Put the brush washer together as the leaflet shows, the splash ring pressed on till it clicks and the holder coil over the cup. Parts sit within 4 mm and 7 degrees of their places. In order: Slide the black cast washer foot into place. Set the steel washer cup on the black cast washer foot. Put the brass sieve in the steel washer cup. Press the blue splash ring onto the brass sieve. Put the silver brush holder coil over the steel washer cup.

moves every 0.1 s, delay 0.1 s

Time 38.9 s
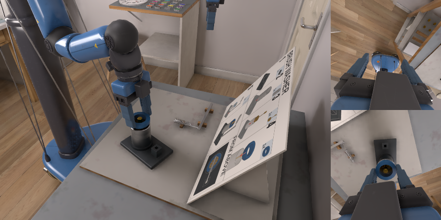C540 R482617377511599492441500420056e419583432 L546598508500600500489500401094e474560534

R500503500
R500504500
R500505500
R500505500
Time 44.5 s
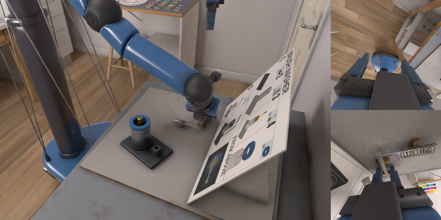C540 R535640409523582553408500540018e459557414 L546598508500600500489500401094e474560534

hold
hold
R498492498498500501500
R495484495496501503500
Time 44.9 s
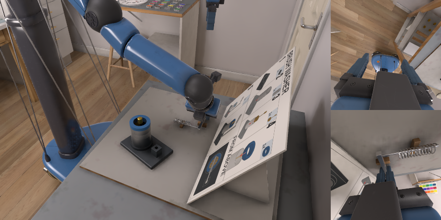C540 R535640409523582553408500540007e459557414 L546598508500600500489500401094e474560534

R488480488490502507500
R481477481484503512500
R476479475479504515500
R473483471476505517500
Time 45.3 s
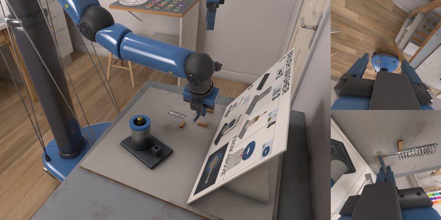C540 R529630403514593535410496544007e452565420 L546598508500600500489500401094e474560534

R471484470474505518500
R470484470474505519500
R470483469474506518500
R470482469474505518500
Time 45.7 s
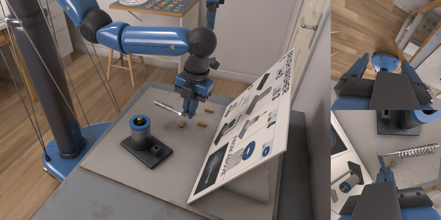C540 R516624389490599497416493554007e450569425 L546598508500600500489500401094e474560534

R470481470474505519500
R471480471474505519500
R471480471474505518500
R472481472474505518500
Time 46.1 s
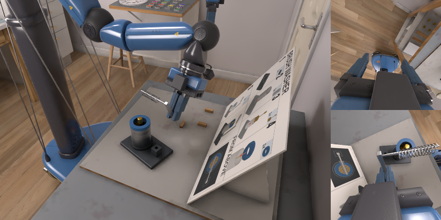C540 R504615376463585462422495563007e451569428 L546598508500600500489500401094e474560534

R476487476478504516500
R481494481482503513500
R487504488488502508500
R494512495495501504500
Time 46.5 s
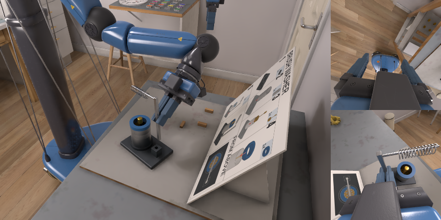C540 R494611366445560442427499569007e452569429 L546598508500600500489500401094e474560534

R498510498498500502500
hold
hold
hold
hold
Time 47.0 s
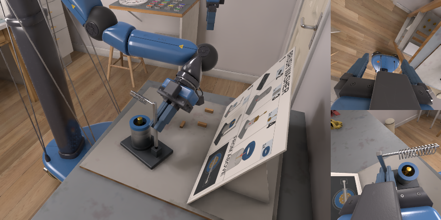C540 R493614365444557441427500569007e453568428 L546598508500600500489500401094e474560534

hold
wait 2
R500501500501501500500
R500502500
R500503500
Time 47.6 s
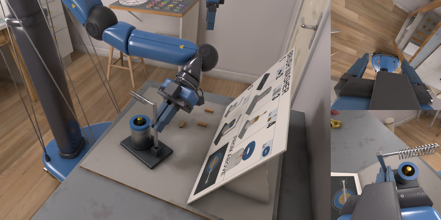C540 R493615365443558442428499569007e453568428 L546598508500600500489500401094e474560534

R500505500
R500505501
R500504501
R500504500
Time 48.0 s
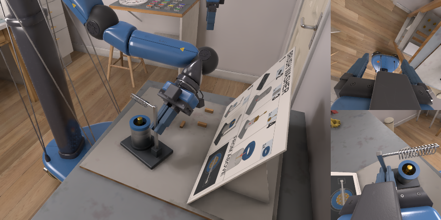C540 R493617365443558442428499569007e454567428 L546598508500600500489500401094e474560534

R500505500
R499505500
R500505500
R500505501
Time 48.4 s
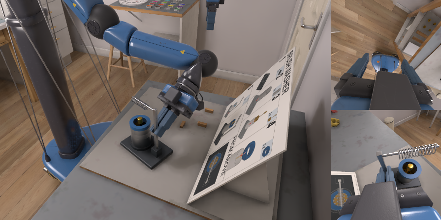C540 R493620365443558442428499569007e454566428 L546598508500600500489500401094e474560534

R500504501
R500504500
R500505500
R500505500
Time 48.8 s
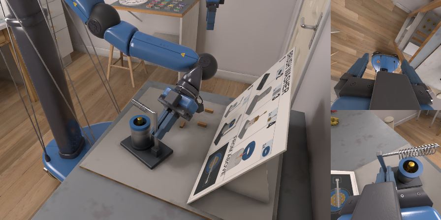C540 R493622365443558442428499569007e455566427 L546598508500600500489500401094e474560534

R499505501
hold
hold
R500501500500500500523
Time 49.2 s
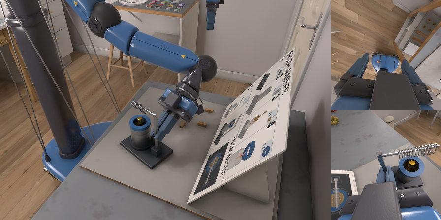C540 R493623365443558441428500569007e456565427 L546598508500600500489500401094e474560534

R500500500
hold
hold
hold
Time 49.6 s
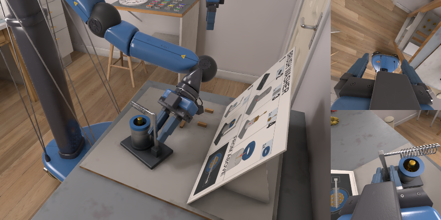C540 R493623365443558441428500569030e456565427 L546598508500600500489500401094e474560534

hold
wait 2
R505494506
R511487511
R516480515
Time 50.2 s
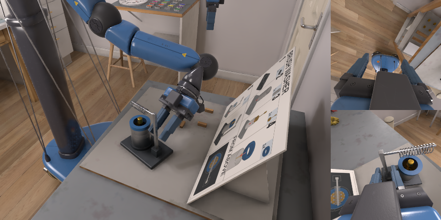C540 R495621367443558441428500569030e456565428 L546598508500600500489500401094e474560534

R517474517
R517466518
R516462517
R513468513
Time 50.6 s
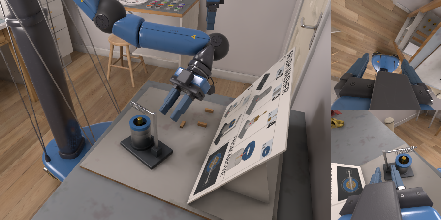C540 R503609375443558441428500569030e459563431 L546598508500600500489500401094e474560534

R509478507
R504489503
hold
hold
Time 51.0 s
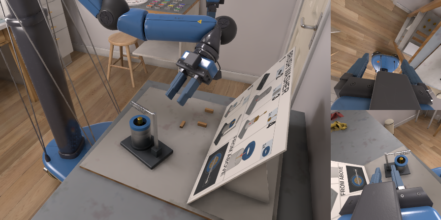C540 R506601378443558441428500569030e462561432 L546598508500600500489500401094e474560534

hold
R500500500
hold
hold
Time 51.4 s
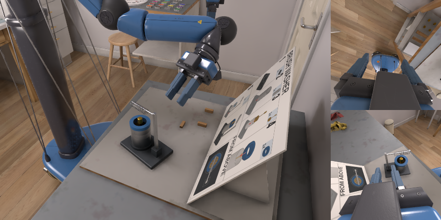C540 R506601378443558441428500569030e462561432 L546598508500600500489500401094e474560534

hold
hold
hold
hold
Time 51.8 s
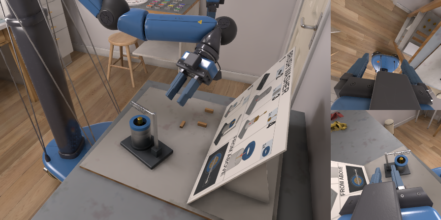C540 R506601378443558441428500569030e462561432 L546598508500600500489500401094e474560534

done
